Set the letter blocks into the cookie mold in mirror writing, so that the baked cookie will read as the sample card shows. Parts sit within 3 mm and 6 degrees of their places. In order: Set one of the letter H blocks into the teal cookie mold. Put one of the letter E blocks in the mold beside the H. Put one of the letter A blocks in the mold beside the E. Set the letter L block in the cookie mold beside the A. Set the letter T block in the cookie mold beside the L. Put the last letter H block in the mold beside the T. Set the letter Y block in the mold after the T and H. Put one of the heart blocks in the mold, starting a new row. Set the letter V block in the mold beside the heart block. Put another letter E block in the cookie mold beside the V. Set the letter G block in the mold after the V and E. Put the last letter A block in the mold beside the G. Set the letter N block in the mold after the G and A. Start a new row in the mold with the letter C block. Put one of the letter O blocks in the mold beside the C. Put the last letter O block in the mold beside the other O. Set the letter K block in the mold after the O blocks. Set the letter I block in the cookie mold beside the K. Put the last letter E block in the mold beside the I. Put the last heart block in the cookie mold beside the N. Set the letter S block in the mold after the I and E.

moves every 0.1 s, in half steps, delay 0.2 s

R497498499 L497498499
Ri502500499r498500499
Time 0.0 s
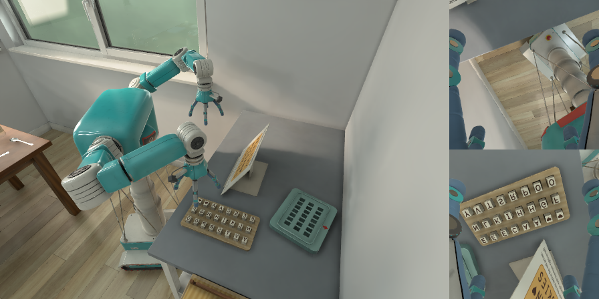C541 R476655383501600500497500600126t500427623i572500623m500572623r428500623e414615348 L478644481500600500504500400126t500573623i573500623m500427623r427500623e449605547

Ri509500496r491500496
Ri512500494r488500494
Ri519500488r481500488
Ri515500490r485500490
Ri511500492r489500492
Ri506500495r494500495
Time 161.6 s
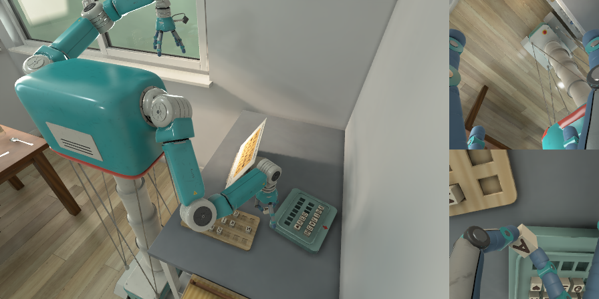C541 R545703395508600498599493514019t500484624i594500610m500517624r408500611e479654355 L439582517500600500592500462126t500573623i573500623m500427623r427500623e370553520

R586498507501538496500
R586498509499538496500
R587498513499538496500
R587498515501536494500
R582498516501536494500
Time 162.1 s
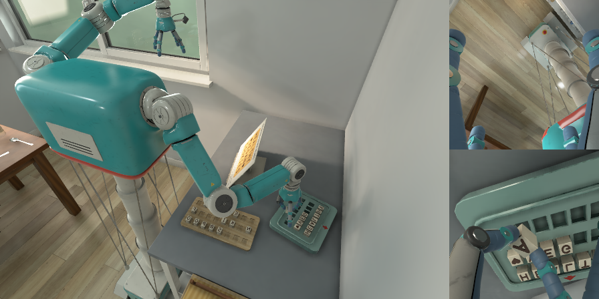C541 R569704397510599495597490479019t500484624i594500610m500517624r408500611e496655368 L439582517500600500592500462126t500573623i573500623m500427623r427500623e370553520

R573500515501538496500
R556506515501538496500
R537516510499538494500
R519524505499528496500
R508528501500514498500
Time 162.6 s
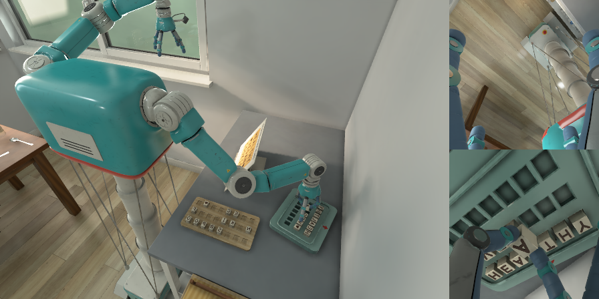C541 R588705401510599492584487447019t500484624i594500610m500517624r408500611e512650384 L439582517500600500592500462126t500573623i573500623m500427623r427500623e370553520

R502522500
R498510500
hold
hold
R496504497500498500500
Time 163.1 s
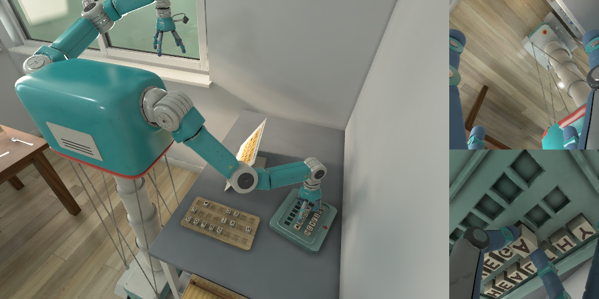C541 R590711402511599491578486439019t500484624i594500610m500517624r408500611e514649389 L439582517500600500592500462126t500573623i573500623m500427623r427500623e370553520

R497512495500496500500
R496510497502498502500
R496504501505500505500
R503506496510500514500
R507506493513500518500
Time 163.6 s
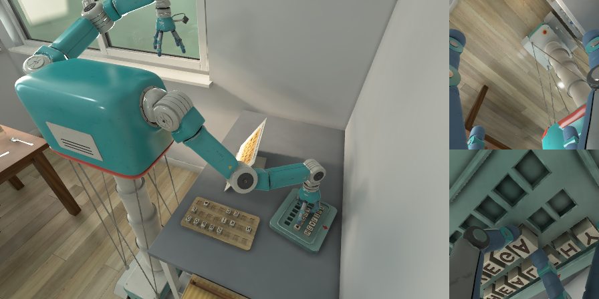C541 R589713401510599492579487440019t500484624i594500610m500517624r408500611e514649389 L439582517500600500592500462126t500573623i573500623m500427623r427500623e370553520

R505502495510500514500
R500500498505500505500
hold
hold
hold
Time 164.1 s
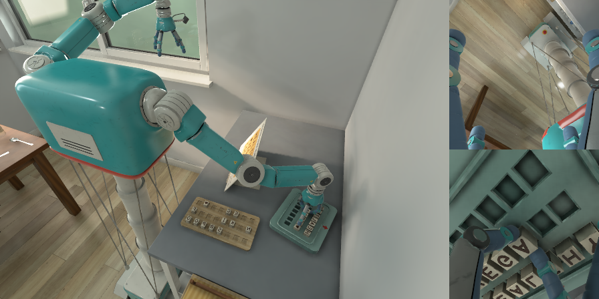C541 R590714401500600500579500439019t500484624i594500610m500517624r408500611e519644391 L439582517500600500592500462126t500573623i573500623m500427623r427500623e370553520

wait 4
Rt500501500m500498499
Rt500501500m500500501
Rt500498500m500502500
Rt500497500m500503500
Rt500496499m500504499
Rt500496500
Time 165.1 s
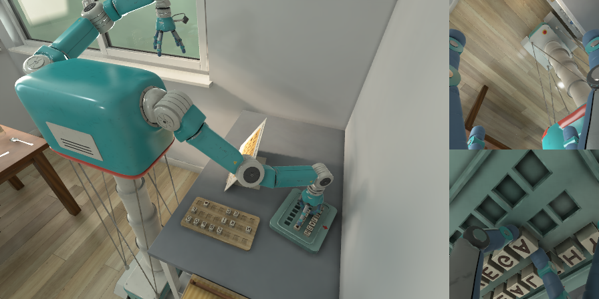C541 R589714401500600500579500439022t500483624i594500610m500518624r408500611e519644391 L439582517500600500592500462126t500573623i573500623m500427623r427500623e370553520

Rm500504500
Rm500504501
R498490498m500505501
R498472498
R496462497500492500500m500502501r499500499
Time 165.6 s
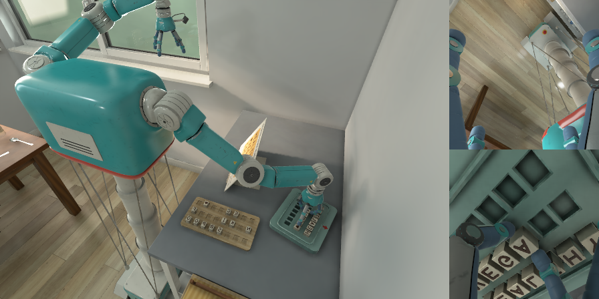C541 R589714401500600500579500439028t500479624i594500610m500520623r408500611e519645391 L439582517500600500592500462126t500573623i573500623m500427623r427500623e370553520

R490464497500476500500i501500499m500499500r498500498
R481472493500466502500i502500498m500498499r498500499
R469480489500462502500m500498499
R458486486502462502500t500500499
R448494482502462500500i503500497m500499500r499500499
